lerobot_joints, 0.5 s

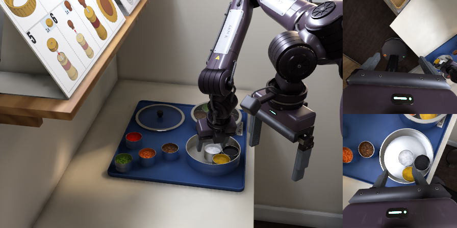R joints 11 104 -57 126 -59 -27 46, 202 -484 94, -11 -33 -94, -95 31 0, 67. L joints 156 -3 -123 105 -32 54 -152, 369 -71 397, 0 0 -100, 0 -100 0, 110. Torso joints 758. Base. Camera 880 387 908, -44 -72 -54, -86 52 1
{"right_j1.pos": 11.3, "right_j2.pos": 103.6, "right_j3.pos": -56.7, "right_j4.pos": 125.8, "right_j5.pos": -59.4, "right_j6.pos": -27.3, "right_j7.pos": 45.5, "right_grip.pos": 61, "left_j1.pos": 155.8, "left_j2.pos": -3.3, "left_j3.pos": -122.9, "left_j4.pos": 105.3, "left_j5.pos": -32.4, "left_j6.pos": 53.9, "left_j7.pos": -152.0, "left_grip.pos": 100, "t1.pos": 757.6, "forward.pos": 0.0, "left.pos": 0.0, "turn_left.pos": 0.0}

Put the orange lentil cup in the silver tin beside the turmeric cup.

{"right_j1.pos": 12.7, "right_j2.pos": 104.4, "right_j3.pos": -55.8, "right_j4.pos": 113.3, "right_j5.pos": -45.2, "right_j6.pos": -22.6, "right_j7.pos": -1.3, "right_grip.pos": 62, "left_j1.pos": 155.9, "left_j2.pos": -3.2, "left_j3.pos": -122.9, "left_j4.pos": 105.4, "left_j5.pos": -32.4, "left_j6.pos": 53.9, "left_j7.pos": -152.0, "left_grip.pos": 100, "t1.pos": 757.6, "forward.pos": 0.0, "left.pos": 0.1, "turn_left.pos": 0.0}
